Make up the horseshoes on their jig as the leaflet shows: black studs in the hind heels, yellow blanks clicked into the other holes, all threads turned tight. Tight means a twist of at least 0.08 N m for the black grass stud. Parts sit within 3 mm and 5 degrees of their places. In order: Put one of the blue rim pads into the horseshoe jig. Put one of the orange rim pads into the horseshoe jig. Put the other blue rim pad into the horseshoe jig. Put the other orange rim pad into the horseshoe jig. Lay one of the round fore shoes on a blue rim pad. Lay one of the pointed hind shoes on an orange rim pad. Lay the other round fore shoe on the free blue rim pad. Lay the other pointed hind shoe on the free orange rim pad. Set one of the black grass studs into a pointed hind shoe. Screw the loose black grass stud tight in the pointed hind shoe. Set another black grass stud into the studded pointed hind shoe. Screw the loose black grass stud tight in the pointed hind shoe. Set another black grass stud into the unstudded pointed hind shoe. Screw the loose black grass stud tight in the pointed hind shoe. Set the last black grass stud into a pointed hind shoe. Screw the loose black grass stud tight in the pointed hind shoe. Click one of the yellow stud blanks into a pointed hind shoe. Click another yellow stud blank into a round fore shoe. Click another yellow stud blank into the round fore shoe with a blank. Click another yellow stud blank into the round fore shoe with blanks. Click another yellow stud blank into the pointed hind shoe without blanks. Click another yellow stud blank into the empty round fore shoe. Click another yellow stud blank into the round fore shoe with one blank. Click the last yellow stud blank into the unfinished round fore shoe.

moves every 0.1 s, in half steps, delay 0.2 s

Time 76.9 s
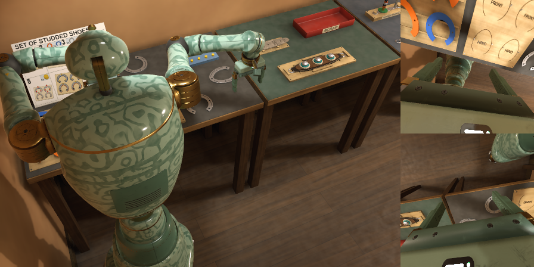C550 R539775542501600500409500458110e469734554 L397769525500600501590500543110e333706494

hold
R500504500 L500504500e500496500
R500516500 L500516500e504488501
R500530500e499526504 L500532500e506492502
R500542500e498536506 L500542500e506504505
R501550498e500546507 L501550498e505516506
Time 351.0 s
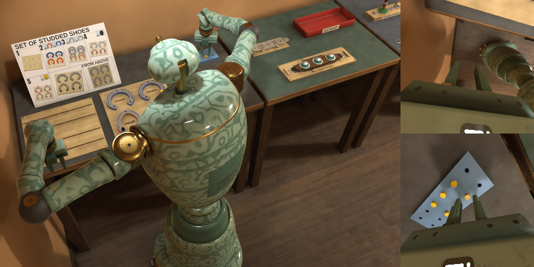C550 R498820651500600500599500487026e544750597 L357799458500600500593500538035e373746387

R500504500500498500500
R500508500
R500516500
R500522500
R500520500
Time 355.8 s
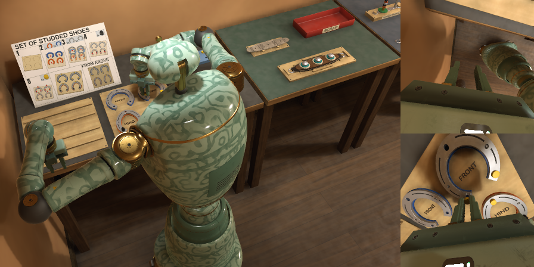C550 R427819576500600500599500488013e495753597 L357799458500600500593500538035e373746387

R503508500
R501510498
R500512500
R500512500
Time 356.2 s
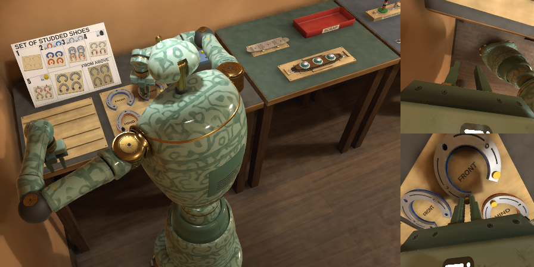C550 R427821576500600500599500488013e496754597 L357799458500600500593500538035e373746387

R500510500
hold
hold
hold
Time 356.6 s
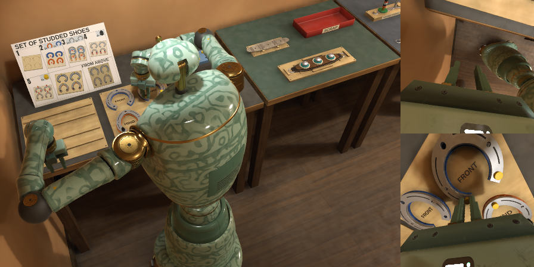C550 R427822576500600500599500488013e495755597 L357799458500600500593500538035e373746387

R503510500
R503516500
R503520500
R503524500
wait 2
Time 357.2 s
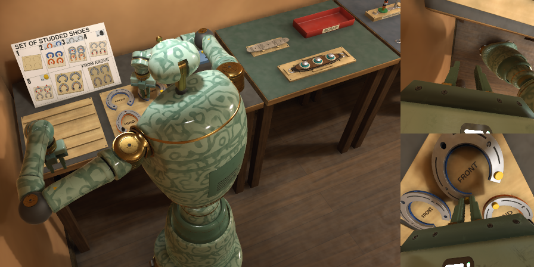C550 R427823576499600501599501488013e495755597 L357799458500600501593500538035e373745387

R503516500
R503510500
R503508500
R503504500
hold
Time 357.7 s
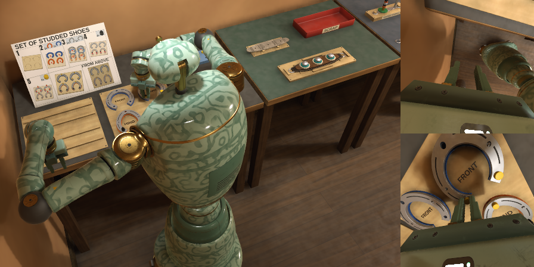C550 R427823576500600500599500488013e495755597 L357799458500600500593500538035e373746387

hold
R503504500500500500513
hold
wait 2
R500498500
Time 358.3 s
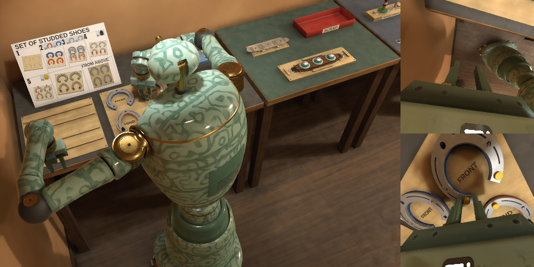C550 R427823576499600500599501488026e496755597 L357799458500600500593500538035e373746387

R502488501
R507470508
R518450519
R536452542
R557472571
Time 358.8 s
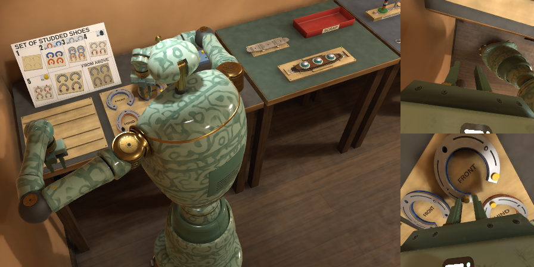C550 R429817578500600500599500488026e498752598 L357799458500600500593500538035e373746387

R574490588
R579496597
R581498599
R583500600
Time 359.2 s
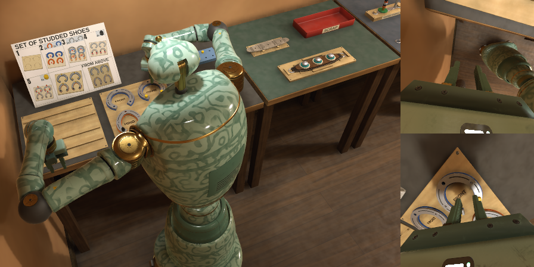C550 R443813596499600500599501488026e515748601 L357799458500600500593500538035e373746387

R583500600
R583500600
R581500601
R581500601
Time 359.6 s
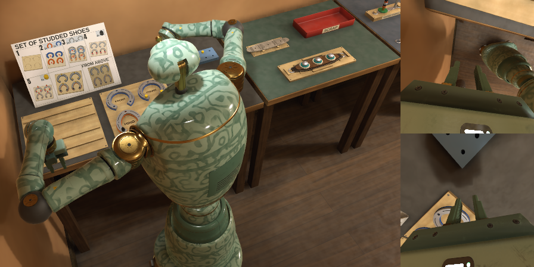C550 R460813618499600499599500488026e530747600 L357799458500600500593500538035e373746387

R581500599
R583500600
R581500599
R579500597
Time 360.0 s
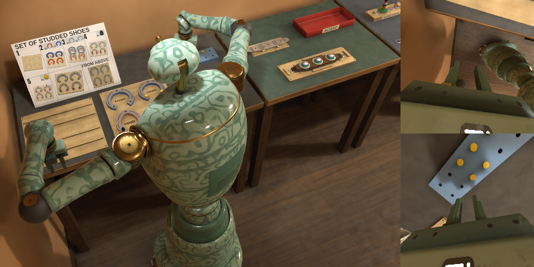C550 R478813640499600499599501488026e536747599 L357799458500600500593500538035e373746387

R569508585
R553520565
R533528542
R514526521
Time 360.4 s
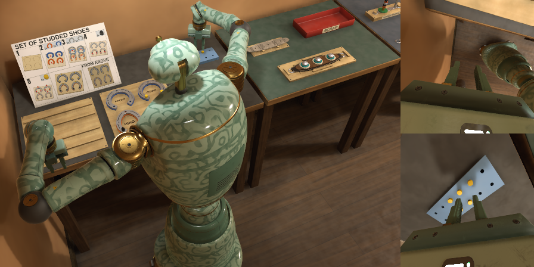C550 R493816660499600499599501488026e533749600 L357799458500600500593500538035e373746387

R502518507
R500510500
R498504499
hold
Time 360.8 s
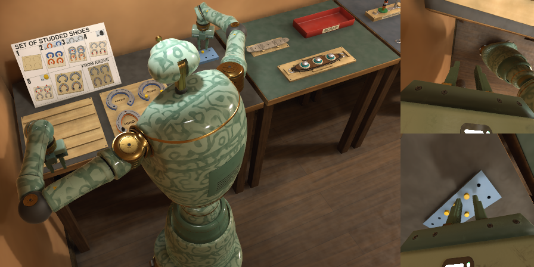C550 R494819661500600500599500488026e530751600 L357799458500600500593500538035e373746387

hold
R500500500
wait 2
R500504500
R497510500501502498500
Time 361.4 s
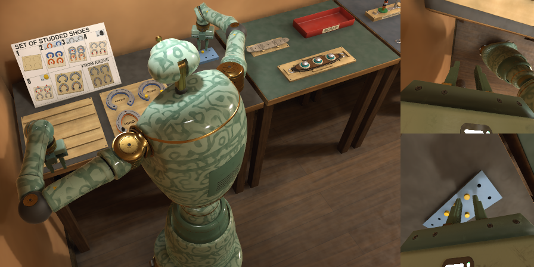C550 R494820661500600500599500488026e530751600 L357799458500600500593500538035e373746387

R498518499
R500524500
R500520500
R500512500
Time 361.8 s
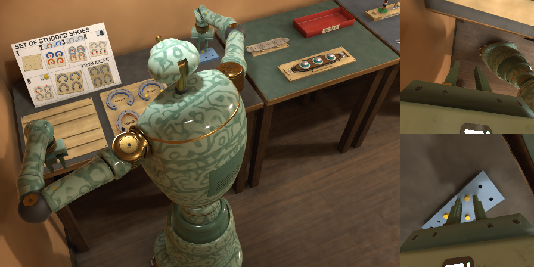C550 R494824662501600500599500487026e529753600 L357799458500600500593500538035e373746387

R501504498
hold
hold
hold
R500500500500500500474
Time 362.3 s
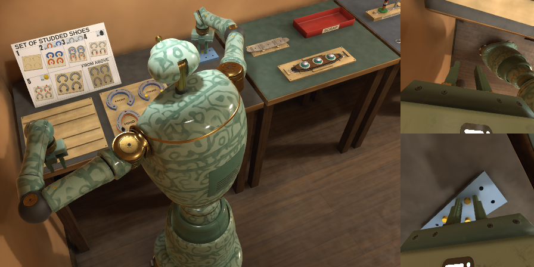C550 R494825661500600500599500487026e528754600 L357799458500600500593500538035e373746387

hold
hold
hold
R500494500
R501486498
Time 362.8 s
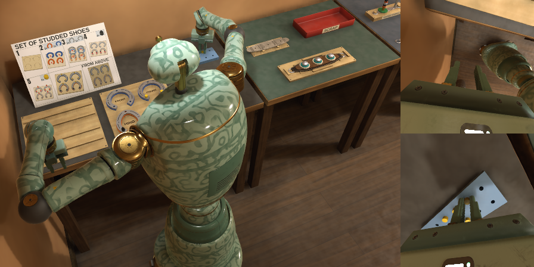C550 R494825662501600500599500487013e528754600 L357799458500600500593500538035e373746387

R495468494
R482448484
R461446466
R438460446e510472500
